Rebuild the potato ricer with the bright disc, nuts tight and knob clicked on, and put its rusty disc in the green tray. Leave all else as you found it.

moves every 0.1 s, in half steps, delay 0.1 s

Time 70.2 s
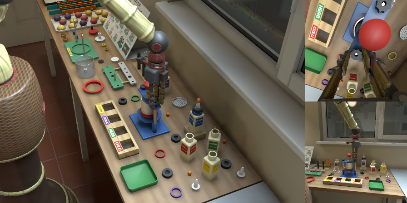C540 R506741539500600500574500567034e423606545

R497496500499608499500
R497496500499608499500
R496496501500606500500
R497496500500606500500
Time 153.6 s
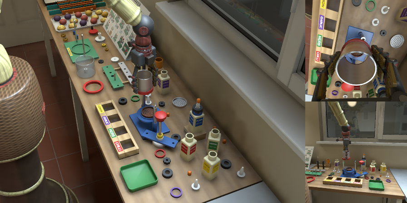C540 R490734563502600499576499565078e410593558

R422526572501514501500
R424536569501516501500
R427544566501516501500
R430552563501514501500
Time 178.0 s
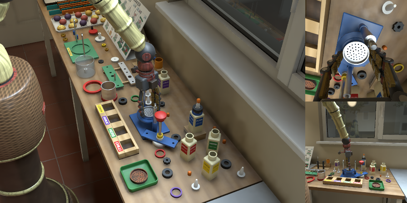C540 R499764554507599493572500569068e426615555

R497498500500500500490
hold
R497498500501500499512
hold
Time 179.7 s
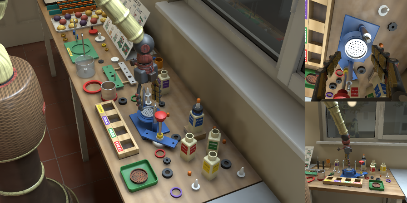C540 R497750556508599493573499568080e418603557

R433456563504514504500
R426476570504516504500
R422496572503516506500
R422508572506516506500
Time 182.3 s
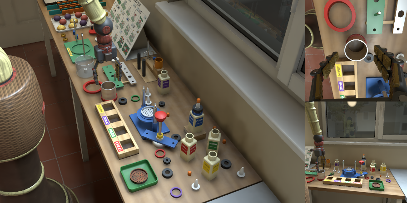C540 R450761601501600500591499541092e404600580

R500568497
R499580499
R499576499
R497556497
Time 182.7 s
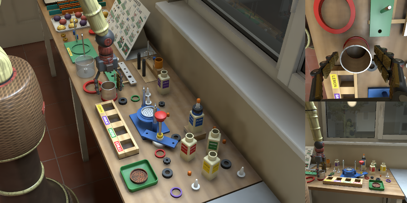C540 R451777601500600499591500541092e412612584

R497532497501500499478
R496512496
hold
hold
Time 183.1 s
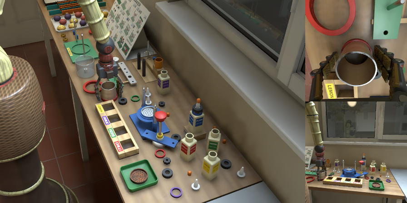C540 R450782601501600500591499541092e415616585

Re513504510
hold
R499498499
hold
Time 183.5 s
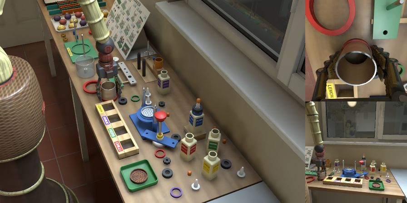C540 R450782601501600500591499541079e415615585

hold
R499486499
R499470499
R501442496
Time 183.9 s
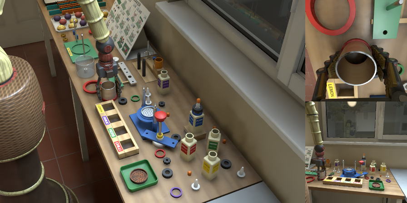C540 R451779601501600500591499541078e414613584

R507420490
R520410477
R534412463
R546418453
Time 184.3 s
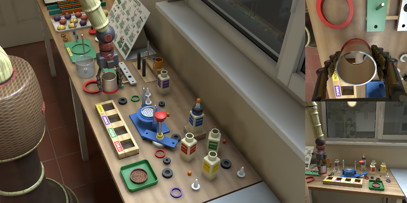C540 R455762597501600500591499541078e407601578

R553424449
R556430446
R559434443
R560438439
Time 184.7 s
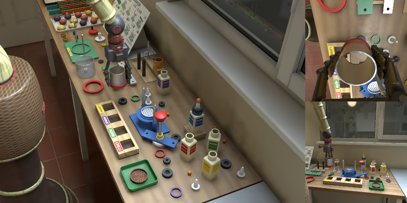C540 R467747585501600500591499541078e405594568

R562442437
R564448434
R566456433
R570466431
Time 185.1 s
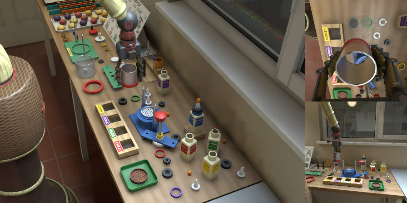C540 R481736571500600500591499541078e407593560

R569478430
R566498433
R559524440
R542556457
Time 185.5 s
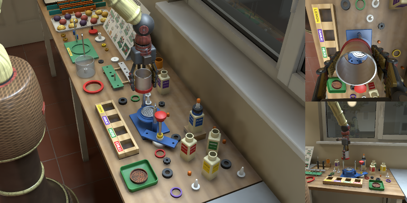C540 R494735558500600500591500541078e413596555

R522578474
R507588490
R499580499
R494558503
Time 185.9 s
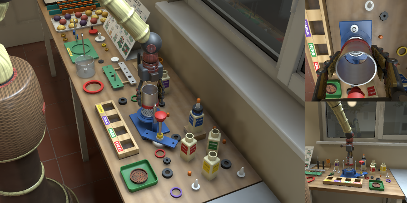C540 R500755553500600500591500541078e425610552

R496534501
R497512500
hold
R497498500
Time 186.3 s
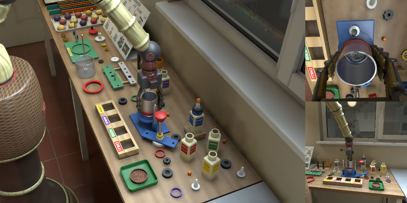C540 R500760554501600500591499541078e427613552

hold
hold
hold
R499502499
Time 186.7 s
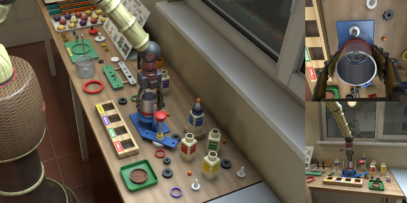C540 R500760554501600500591500541078e427614552

R499508499
R497512500
R497510500
hold
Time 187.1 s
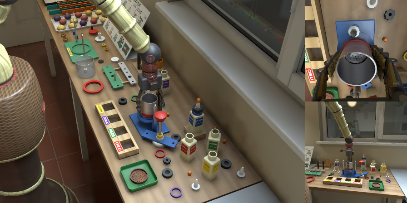C540 R500762554500600499591500541078e428615553

hold
hold
R497496500
R497488500
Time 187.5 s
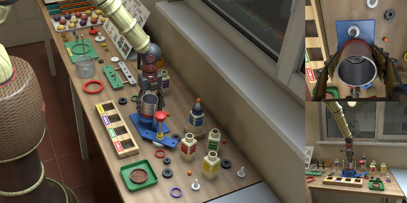C540 R500762554500600499591500541078e428615553

R497484500
R496482499
R496488499
hold
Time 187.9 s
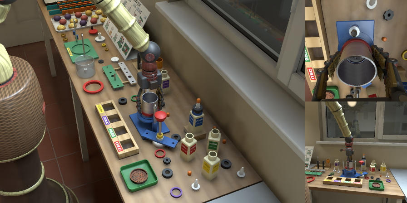C540 R499760554501600500591499541078e427613552

R499496499
hold
hold
R497500500
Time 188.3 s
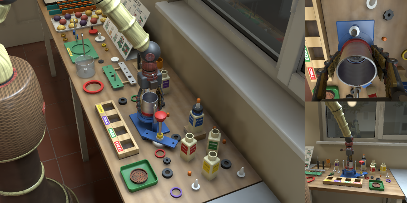C540 R500760554501600500591500541078e427614552

R497506500
R497510500
R499508499
R499502499
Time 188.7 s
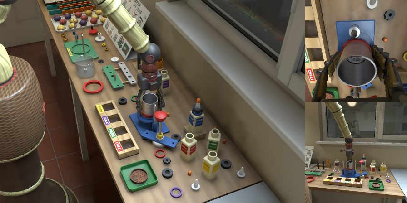C540 R500763554501600500591500541078e428615553

hold
hold
R497490500
R497482500
R499480499
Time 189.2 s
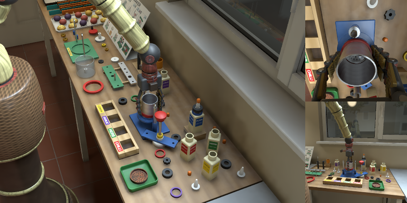C540 R500762554501600500591499541078e428614553

R497482497
hold
hold
hold
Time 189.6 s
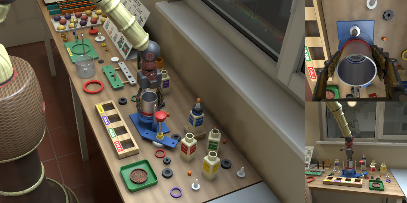C540 R499760554501600500591500541078e427613552

hold
R500502500
R499506499
R499510499
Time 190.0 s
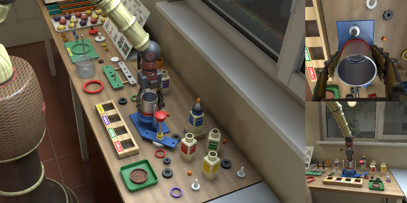C540 R500761554501600500591500541078e428614552

R499508499
R497508500
R497506500
hold
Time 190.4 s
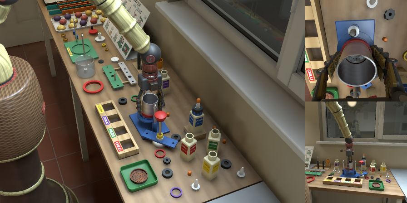C540 R500762554500600499591500541078e429616553

hold
R497498500
R497490500
R499484499
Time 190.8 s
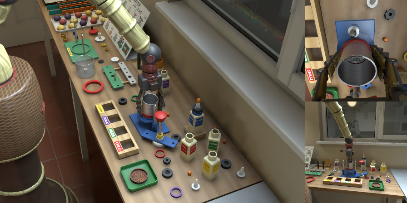C540 R500763554500600500591500541078e428615553

R497482497
R496486499
hold
hold
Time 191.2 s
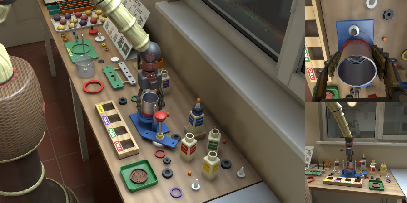C540 R500760554501600500591499541078e427614552

hold
R499502499
R497506500
R496508499
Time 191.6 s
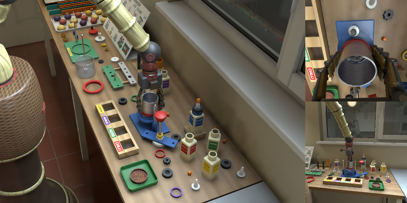C540 R500761554501600500591500541078e428615552

R497506500
hold
hold
hold
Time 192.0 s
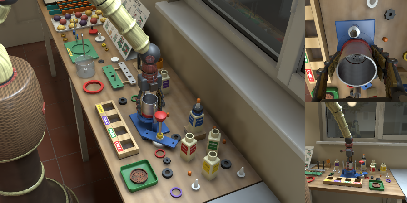C540 R500763554501600499591499541078e428615553

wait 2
R497498500499498499500
R497498500497498497500
R496500501496500496500
R496500501496500496500
R497500500497500497500
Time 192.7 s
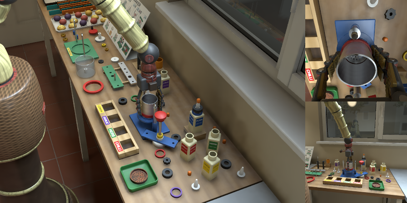C540 R499763554503600497591498541078e427615554

R497498500499500499500
hold
hold
hold
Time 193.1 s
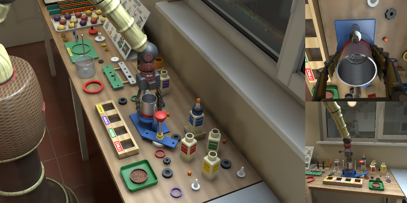C540 R499763554504600495591498541078e427615554

R497498497500500500512
hold
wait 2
R499498499
hold
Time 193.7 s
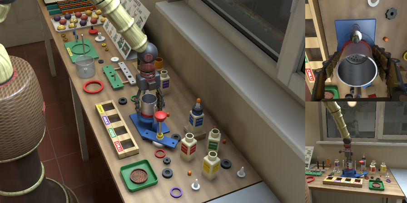C540 R499764554504600495591498541090e427615554

hold
hold
R499490499
R499478499
R499454499
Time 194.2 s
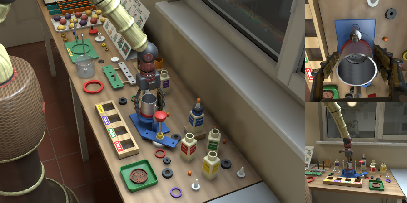C540 R499762554504600495591498541090e427614554

R496428499
R496414499
R499418499
R500432494500494500472
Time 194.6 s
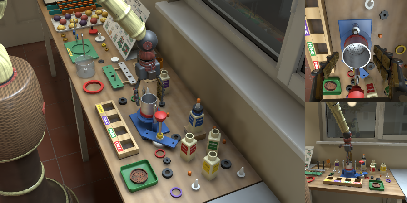C540 R499746554505600495591498541090e420604554

R504450487501482501500
R507464482500472503500
R510474476500468503500
R508480474501466501500
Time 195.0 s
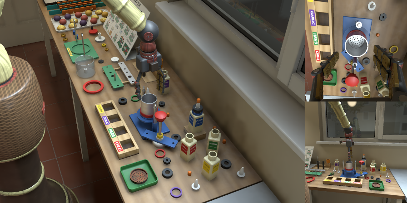C540 R501737551504600496582499558088e417600552

R505484474501464501500
R505486474501464501500
R507488476501464501500
R508490474501464501500
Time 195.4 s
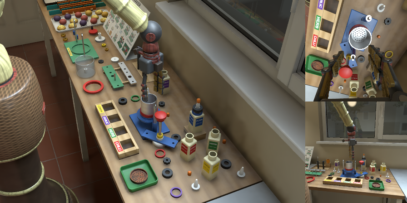C540 R503735545504600498563499578062e418600549

R508492474501464501500
R508492477501466501500
R507492476499466501500
R507492476499464501500
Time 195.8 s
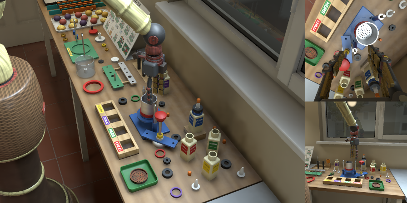C540 R505734540502600500540499592062e419601546

R507494476501464501500
R507496476501464501500
R507494476499464501500
R508494477499464501500
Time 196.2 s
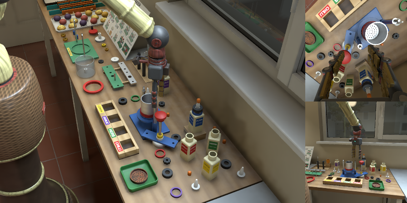C540 R507733534501600500513500599062e421603543

R508496477500464500500
R507496476500466500500
R507494476499466499500
R507496476499464499500
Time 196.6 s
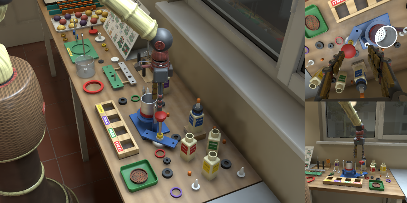C540 R509733529500600500486500599062e422604540

R507498476500464500500
R505496480500468500500
R504496484500476500500
R501496490499484499500
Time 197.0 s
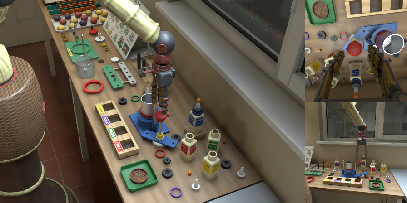C540 R511733525500600500463500593062e423606538

hold
hold
hold
hold
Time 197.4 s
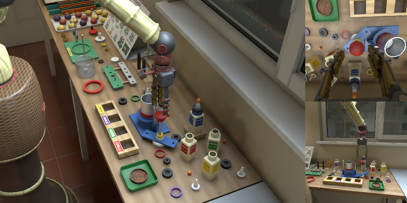C540 R511733524501600499460501592062e423606538

hold
R497496503
hold
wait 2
R497508500
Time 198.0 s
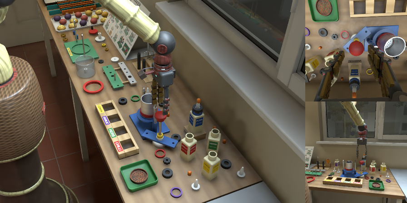C540 R511733524501600499460501592062e423606538

R497520500
R496540501
R497550500
R496546501
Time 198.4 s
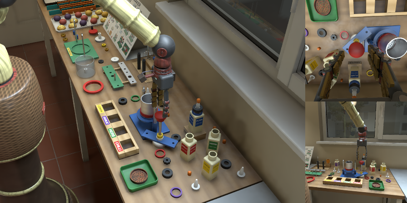C540 R511740524500600500460501592062e426610538

R499526501501500499476
R497510500
hold
hold
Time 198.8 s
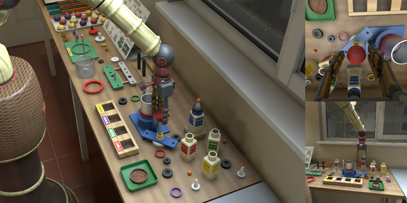C540 R511746524501600500460500592062e427612537

R497496503
hold
hold
hold
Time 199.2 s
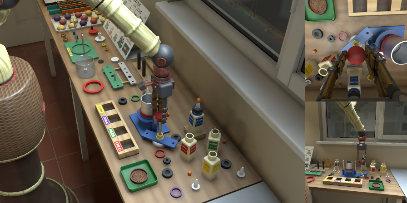C540 R511746524501600500460500592046e427612537

hold
R499484501500500500492
R499468501
R499438501
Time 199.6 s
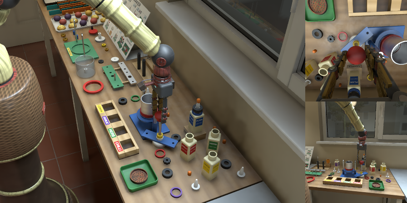C540 R511744524501600500460500592045e426611537

R496412501
R497396500
R496394501
R496394504500502500500
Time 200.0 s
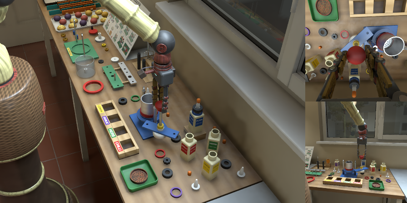C540 R511726524501600500460500592045e420601538

R494394511500506500500
R490398524499514501500
R485404536499522501500
R479426547500530500500
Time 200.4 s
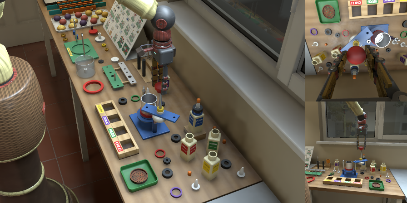C540 R509705528501600499467501594045e412592542

R478450554500534500500
R475474557501534501500
R477490555501534501500
R476504553500536500500
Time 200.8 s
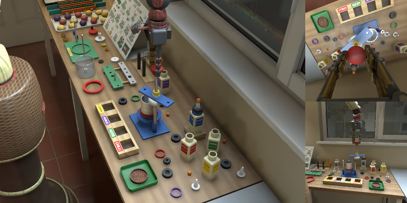C540 R505697539501600500492501600045e406587547

R476512553500536500500
R476522550501534499500
R479528547503530500500
R483526531501520501500
